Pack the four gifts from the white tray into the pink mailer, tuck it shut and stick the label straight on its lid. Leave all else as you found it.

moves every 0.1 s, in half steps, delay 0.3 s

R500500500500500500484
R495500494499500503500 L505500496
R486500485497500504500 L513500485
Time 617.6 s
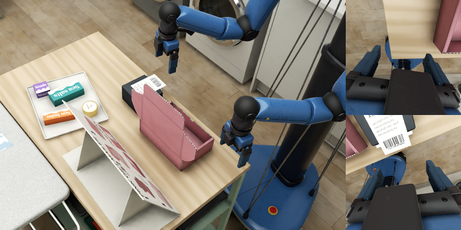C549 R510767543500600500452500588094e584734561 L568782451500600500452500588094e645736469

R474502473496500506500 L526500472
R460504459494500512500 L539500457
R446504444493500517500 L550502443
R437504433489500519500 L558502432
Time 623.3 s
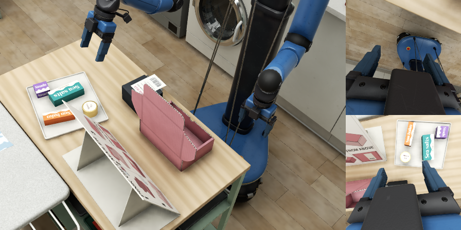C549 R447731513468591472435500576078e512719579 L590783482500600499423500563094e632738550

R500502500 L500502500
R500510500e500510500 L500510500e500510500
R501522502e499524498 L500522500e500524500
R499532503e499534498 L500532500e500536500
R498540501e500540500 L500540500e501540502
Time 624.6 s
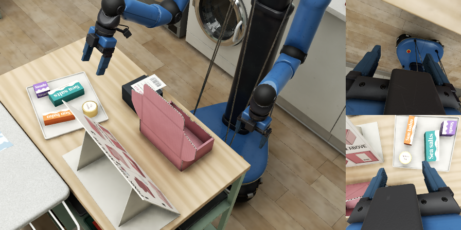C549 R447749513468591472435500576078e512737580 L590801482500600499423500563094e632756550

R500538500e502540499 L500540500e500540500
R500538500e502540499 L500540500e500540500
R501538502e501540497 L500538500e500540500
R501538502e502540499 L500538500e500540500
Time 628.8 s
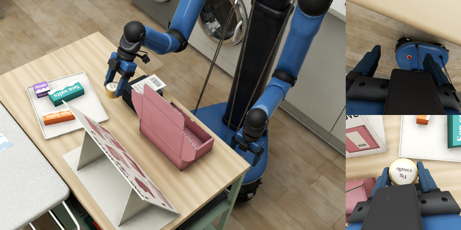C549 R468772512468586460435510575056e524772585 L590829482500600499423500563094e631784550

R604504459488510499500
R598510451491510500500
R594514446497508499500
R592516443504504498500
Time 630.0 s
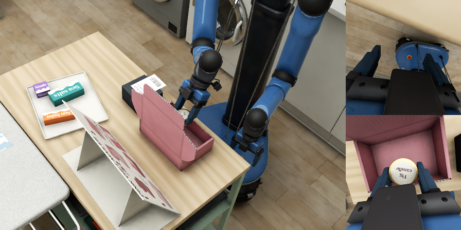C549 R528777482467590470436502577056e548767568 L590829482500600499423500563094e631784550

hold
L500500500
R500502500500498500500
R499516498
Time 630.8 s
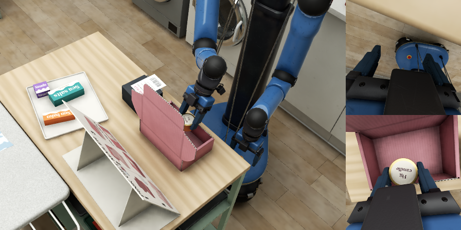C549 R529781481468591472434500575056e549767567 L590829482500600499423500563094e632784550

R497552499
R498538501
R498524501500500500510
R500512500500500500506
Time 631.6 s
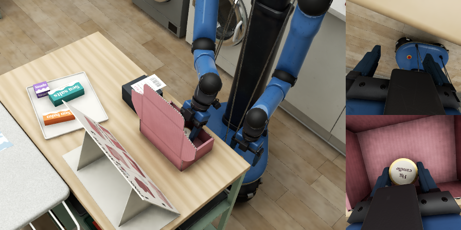C549 R529798481468591472434500575062e549770572 L590829482500600499423500563094e632784550

hold
R500484500
R501464502
R498440505
R490426511500498500516
R466426530496494502500
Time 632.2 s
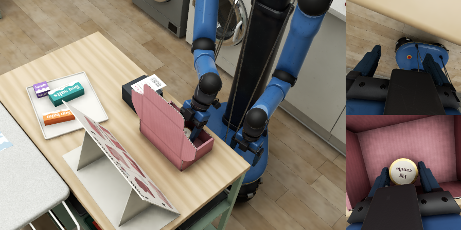C549 R529795480468591472434500575062e549770571 L590829482500600499423500563094e632784550

R438438547495490503500
R418460559495490504500
R407480565494490505500
R401494563494490505500
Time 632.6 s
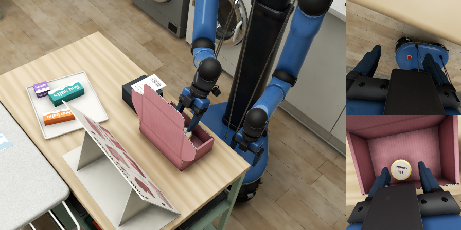C549 R523780485468590469432501573070e545770572 L590829482500600500423500563094e632784550

R400498559495492504500
R398500556495496504500
R396502552497498504500
R392502547498500501500
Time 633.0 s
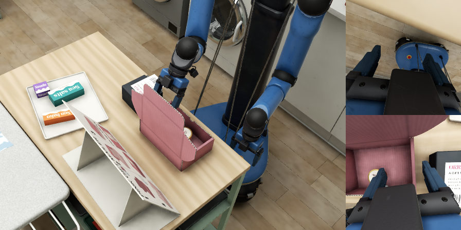C549 R502775499468587462426502567078e537775582 L590829482500600499423500563094e632784550

R390500544498502501500
R390500539500506500500
R389502537500508500500
R388502534502510499500
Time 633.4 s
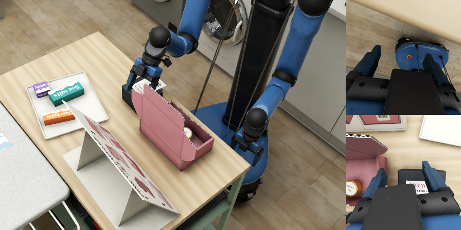C549 R478776510468586460425503566078e528775588 L590829482500600499423500563094e632784550

R387500532504512498500
R388500529504514498500
R386500530504516498500
R385500528505518497500
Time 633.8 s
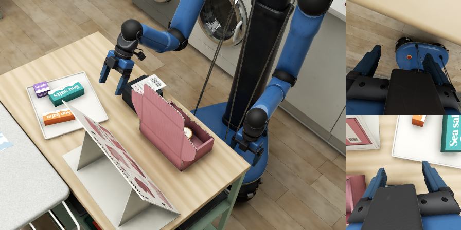C549 R453776518466586462429503570078e516771587 L590829482500600499423500563094e632784550

R387500528505520497500
R387500528505520497500
R386500526505518497500
R394500524504516498500
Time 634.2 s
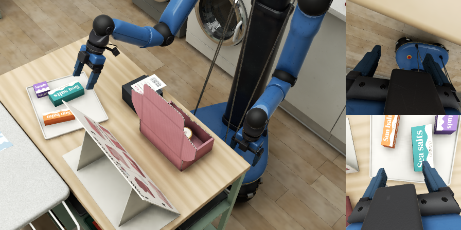C549 R427777525464588470438502579078e502762585 L590829482500600499423500563094e632784550

R408498522504516498500
R433498517502512499500
R456498510500508500500
R481498502
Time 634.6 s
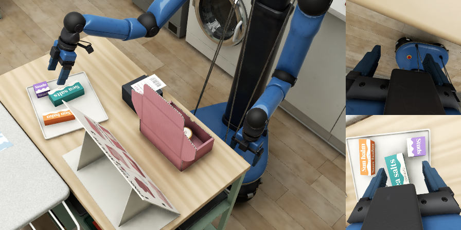C549 R403777531464590478449501586078e488748583 L590829482500600499423500563094e632784550

hold
hold
hold
R500500500
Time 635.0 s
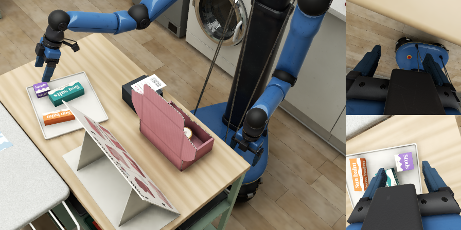C549 R395777533463591480454501589078e484743583 L590829482500600499423500563094e632784550

R497508499
R495522498
R489538496503500501500
R483554493
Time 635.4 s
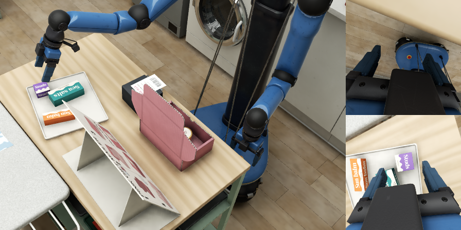C549 R395777532463591480454501589078e484743583 L590829482500600499423500563094e632784550

R481558489
R482550491
R485540492
R488530493
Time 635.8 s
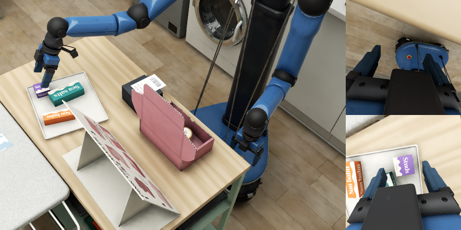C549 R392787531463591481454499589078e482740582 L590829482500600499423500563094e632784550

R491520495498500501466
R496510497
hold
R500500500
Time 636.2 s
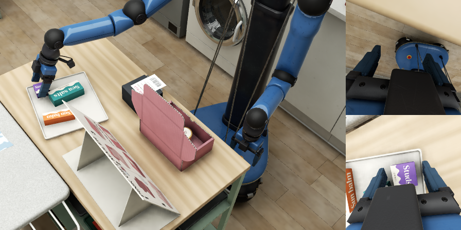C549 R389796529463591481454499589078e479735580 L590829482500600499423500563094e632784550

hold
hold
hold
hold
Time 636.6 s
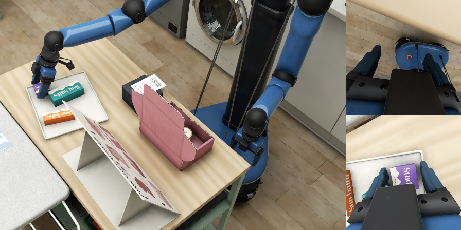C549 R388797529462591481454500589056e479735580 L590829482500600499423500563094e632784550

hold
R500480500500498500492
R503460501
R514440502500494496500
R532424502502486490500
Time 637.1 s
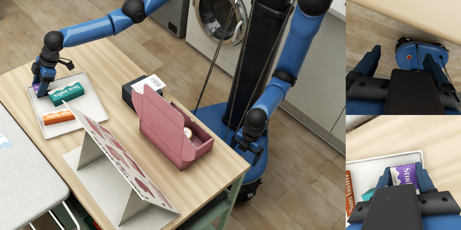C549 R388797529463591480454500589050e479735580 L590829482500600499423500563094e632784550

R563422506501474484500
R591430505501464479500
R610446503500464482500
R617460495499468489500
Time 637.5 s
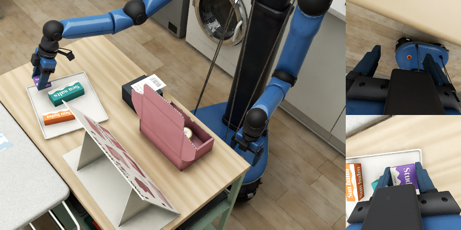C549 R393782529468592478446502584050e481740582 L590829482500600499423500563094e632784550

R618478488498478501500
R618488481496488511500
R618494481496496520500
R614498483497500526500
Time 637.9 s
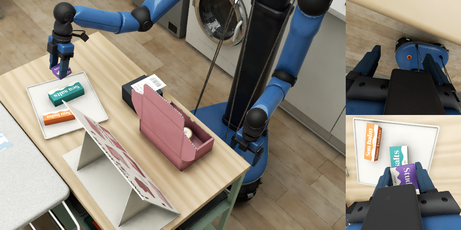C549 R417771530482594472428507569050e491752584 L590829482500600499423500563094e632784550

R613498486500502524500
R615496485501502521500
R612498475501504515500
R611504463500504509500
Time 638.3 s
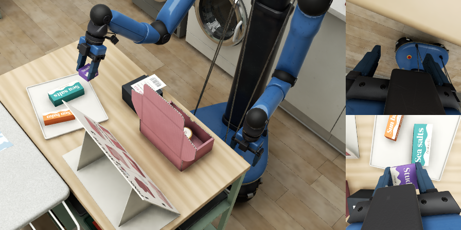C549 R443769526468589469426497567050e511768585 L590829482500600499423500563094e632784550

R606506447499506503500
R601508434497506499500
R596510427494506496500
R592512423493506495500
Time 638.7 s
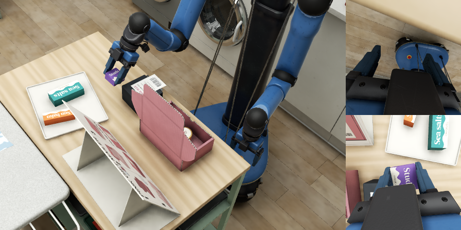C549 R467769519458586470429489569050e527773585 L590829482500600499423500563094e632784550

R586512416495506494500
R581512415497504493500
R577514410497504490500
R570514406499504489500
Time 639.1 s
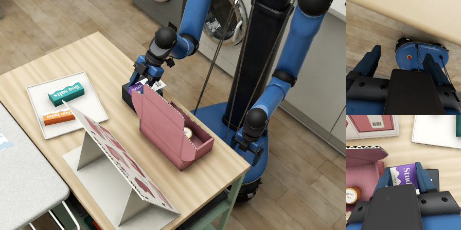C549 R488772503458586469432493573050e535772577 L590829482500600499423500563094e632784550

R563514410502500490500
R551512418504498489500
R537508438503500492500
R523504460502500495500
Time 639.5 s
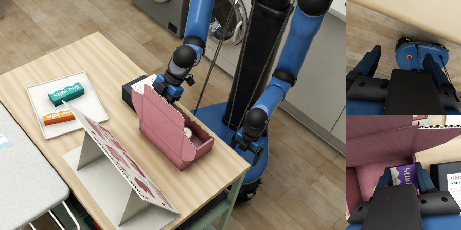C549 R505775482463588471435498576050e540764565 L590829482500600499423500563094e632784550

R509502482500498496500
hold
hold
hold
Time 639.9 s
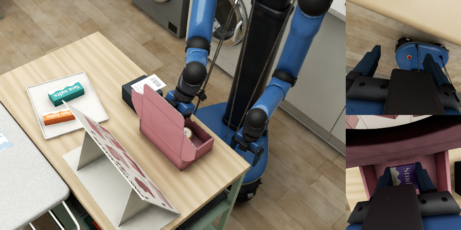C549 R513777470468591473434499576050e541758558 L590829482500600499423500563094e632784550

R499516498
R496534497
R496550495500502500500
R496560495
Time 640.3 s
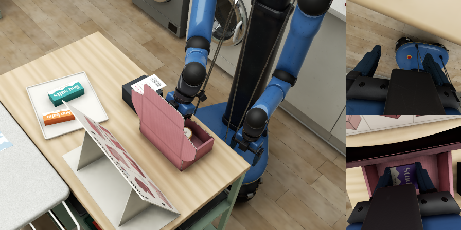C549 R513777470468591472434500575050e541759558 L590829482500600499423500563094e632784550

R496560497
R496552497
R497538499
R498524501500500500510
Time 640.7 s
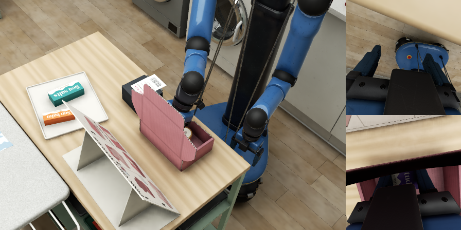C549 R512789469468591473435500576050e541761561 L590829482500600499423500563094e632784550

R500512500500500500506
R500504500
hold
R501500502
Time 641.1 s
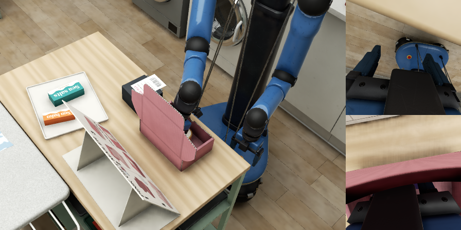C549 R511797469468591473435500576050e541762562 L590829482500600499423500563094e632784550

hold
hold
hold
hold
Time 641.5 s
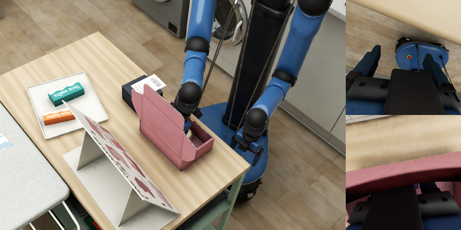C549 R511798469468591473435500576056e541762562 L590829482500600499423500563094e632784550

R500482500
R500462500
R500440504498498501500
R501424515498498501505
R491424546497496499500
R479436577495494498500
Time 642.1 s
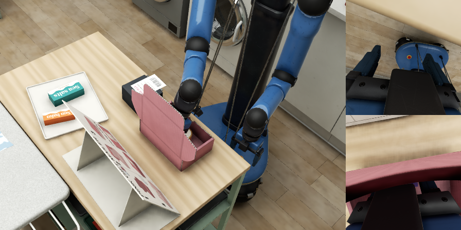C549 R511792469468591472434500575056e541761561 L590829482500600499423500563094e632784550

R469458597493494499500
R458476607491492500500
R448488605489492501500
R438492598486492502500
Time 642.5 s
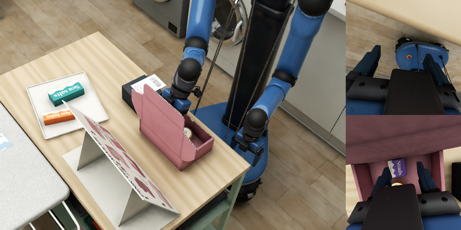C549 R508776481470590467432503573061e539767569 L590829482500600500423500563094e632784550

R423494584485496505500
R405494565485502510500
R391498541488510512500
R382504519496518511500
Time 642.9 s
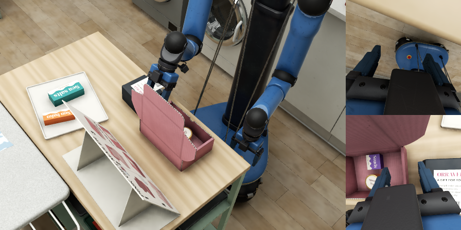C549 R496773503471585456427510568061e535776587 L590829482500600500423500563094e631784550

R379508502504526509500
R377510493508530507500
R379512485511530504500
R382512481513530498500
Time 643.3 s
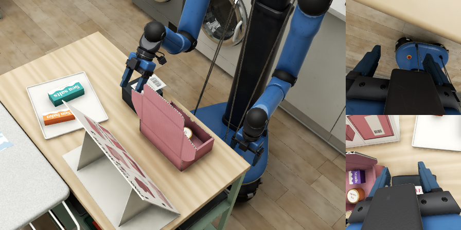C549 R471773511461580455433509574061e528775589 L590829482500600499423500563094e632784550

R387510477513530494500
R389508471511528490500
R397506470509522487500
R410502470507516486500
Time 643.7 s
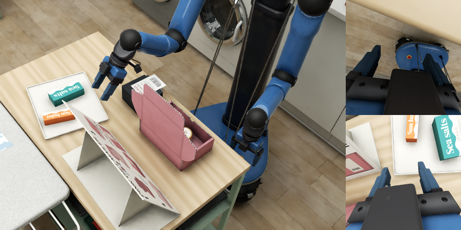C549 R444776508452583472451502587061e514764577 L590829482500600499423500563094e632784550

R437498475506510488500
R461496483503506492500
R482496491500502496500
R496496495499500498500
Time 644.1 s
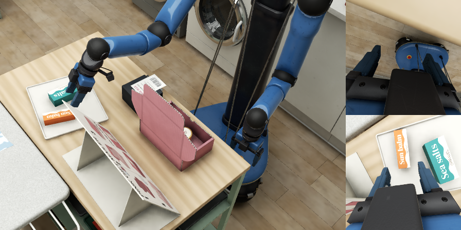C549 R423778501457589485465499594061e499745566 L590829482500600499423500563094e632784550

hold
R502500499
hold
hold
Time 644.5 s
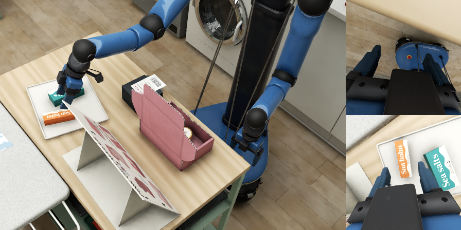C549 R419777499460591486467500594061e496741564 L590829482500600499423500563094e632784550

R500504500 L500504500
R501514502e500516500 L500514500e500516500
R501526502e500530500 L501524502e500530500
R500526500e500528500 L500524500e500530500
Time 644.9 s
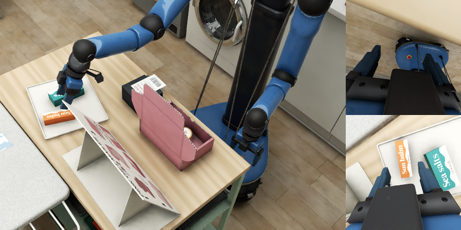C549 R419777499460590486467500594061e496741564 L590829482500600499423500563094e632784550

R499512498e499514498 L500512500e500514500
L500502500
hold
hold
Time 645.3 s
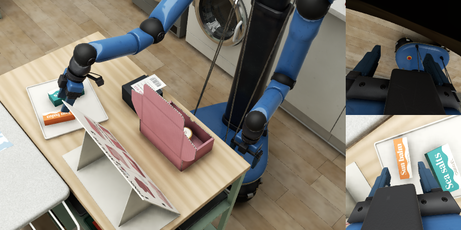C549 R419783499460591486467500594061e496746564 L590834482500600499423500563094e632789550

hold
R493512499
R487524495
R484528494500502500500
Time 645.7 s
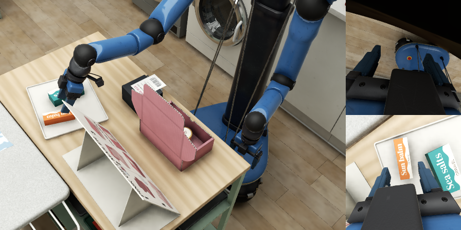C549 R419782499460590486467500594061e496746564 L590834482500600499423500563094e632789550

R485526496
R486522498
R488522499
R488526497
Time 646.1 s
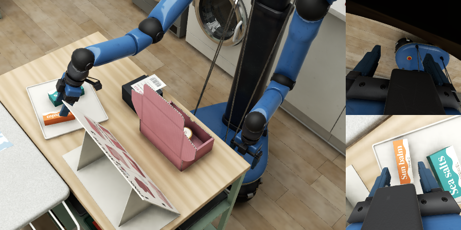C549 R416788498460591486467500595061e495743563 L590834482500600499423500563094e632789550

R487532495
R488528494
R491518495500500500467
R495510498
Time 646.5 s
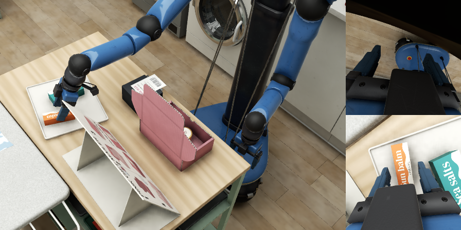C549 R413794498460591486468500595061e493739562 L590834482500600499423500563094e632789550

R497504499
hold
hold
hold
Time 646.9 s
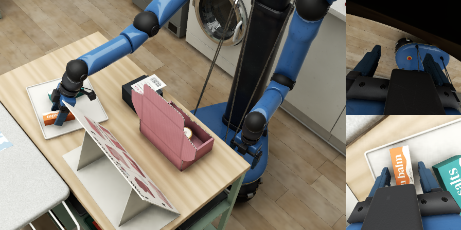C549 R411798497460591486468500595060e491735561 L590834482500600499423500563094e632789550

hold
hold
hold
R501484502500500500490
R503464501500498500500
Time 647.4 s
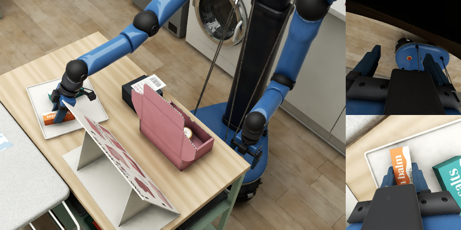C549 R411798497460591486468500595035e491735561 L590834482500600499423500563094e632789550

R504442500495496503500
R510426502487494506500
R519424502482490509500
R528428502477486511500
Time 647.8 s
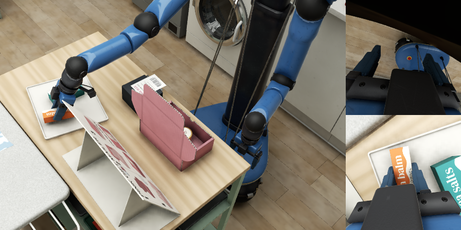C549 R412790497459590484466501594035e492739563 L590834482500600500423500563094e632789550

R535430503472486511500
R549426505468482513500
R566422508465476515500
R584426513467474509500
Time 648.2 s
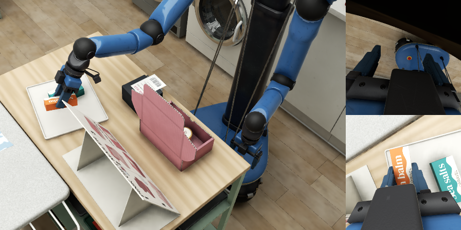C549 R418774497455582465457514589035e498754570 L590834482500600499423500563094e632789550

R596434516473476504500
R605446516480478501500
R612458515488480497500
R613466514495484494500
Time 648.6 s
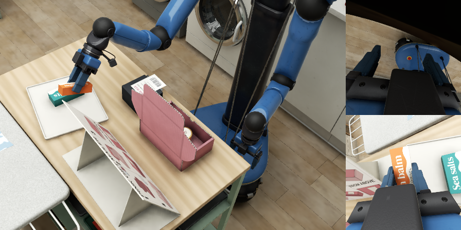C549 R436758500458567439441530574035e506767580 L590834482500600499423500563094e631789550

R616472515497488490500
R618478515498494487500
R618484510498502487500
R617488504498512487500
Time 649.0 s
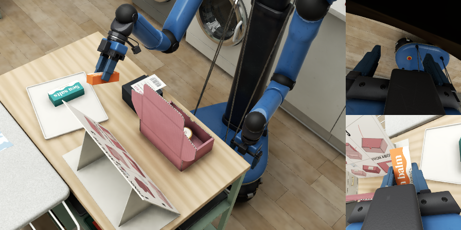C549 R461750504468565431434537565035e515773583 L590834482500600499423500563094e632789550

R616494497498518487500
R612504484501522488500
R606518467507522492500
R597532452513516496500
